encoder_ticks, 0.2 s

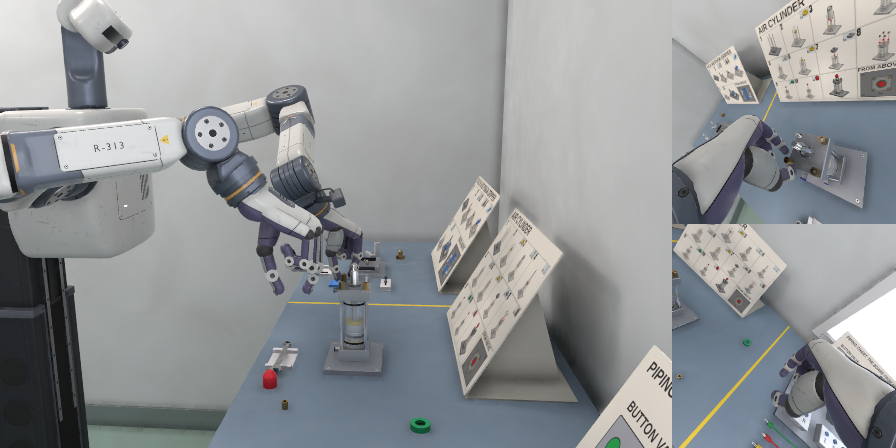R joints 129 83 -122 117 82 -61 26, 500 -371 273, 0 0 -100, 98 17 0, 12, tips 15 28 124, 16 66 126, 7 44 74, -10 40 66, -22 39 60. L joints 105 8 -113 97 74 -92 134, 539 22 176, 0 -1 -100, -71 -70 0, 8, tips 15 -30 124, 15 -64 125, 7 -43 70, -10 -39 62, -21 -39 57. Torso joints 710. Base. Camera 629 -1146 517, -9 98 -20, 100 9 -1
3520,2990,663,3377,2982,1355,2348,12,15,28,124,16,66,126,7,44,74,-10,40,66,-22,39,60,3238,2140,758,3153,2894,1001,3568,8,15,-30,124,15,-64,125,7,-43,70,-10,-39,62,-21,-39,57,710,0,0,2048

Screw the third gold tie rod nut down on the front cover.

3519,2991,662,3377,2981,1357,2348,12,15,28,124,15,66,126,6,43,73,-10,40,66,-21,39,60,3199,2073,782,2998,3029,873,3762,8,15,-30,124,15,-63,125,7,-42,72,-10,-39,64,-21,-39,59,711,0,0,2048
